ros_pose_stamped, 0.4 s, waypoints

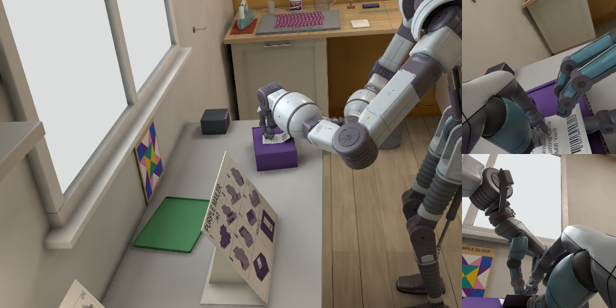R 572 -5 930, 90 25 -35, 41 -31 85, 25, tips 20 32 154, 30 77 154, 6 78 154. L 646 11 914, 0 0 -100, -42 91 0, 0, tips 19 -52 152, 30 -62 153, 6 -62 153. Base. Camera 397 1988 1941, 18 -86 -48, -98 -15 -11
right_pose: {position: {x: 0.5715, y: -0.0048, z: 0.9300}, orientation: {x: 0.624, y: 0.533, z: 0.518, w: 0.242}}
right_gripper: {position: 0.0251}
right_thumb: {thumb_x: 0.0197, thumb_y: 0.0320, thumb_z: 0.1537}
right_index: {index_x: 0.0296, index_y: 0.0773, index_z: 0.1542}
right_middle: {middle_x: 0.0057, middle_y: 0.0775, middle_z: 0.1540}
left_pose: {position: {x: 0.6457, y: 0.0111, z: 0.9135}, orientation: {x: -0.217, y: 0.976, z: -0.002, w: 0.000}}
left_gripper: {position: 0.0000}
left_thumb: {thumb_x: 0.0192, thumb_y: -0.0518, thumb_z: 0.1518}
left_index: {index_x: 0.0296, index_y: -0.0620, index_z: 0.1535}
left_middle: {middle_x: 0.0059, middle_y: -0.0621, middle_z: 0.1535}
base: {forward: 0.0000, left: 0.0000, turn_left: 0.000}

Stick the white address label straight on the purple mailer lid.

right_pose: {position: {x: 0.5623, y: -0.0061, z: 0.9322}, orientation: {x: 0.625, y: 0.534, z: 0.517, w: 0.239}}
right_gripper: {position: 0.0064}
right_thumb: {thumb_x: 0.0232, thumb_y: 0.0456, thumb_z: 0.1521}
right_index: {index_x: 0.0297, index_y: 0.0780, index_z: 0.1542}
right_middle: {middle_x: 0.0057, middle_y: 0.0781, middle_z: 0.1540}
left_pose: {position: {x: 0.6465, y: 0.0131, z: 0.9013}, orientation: {x: -0.217, y: 0.976, z: 0.000, w: 0.001}}
left_thumb: {thumb_x: 0.0224, thumb_y: -0.0653, thumb_z: 0.1474}
left_index: {index_x: 0.0287, index_y: -0.0538, index_z: 0.1502}
left_middle: {middle_x: 0.0062, middle_y: -0.0593, middle_z: 0.1521}
base: {forward: 0.0000, left: -0.0001, turn_left: 0.000}
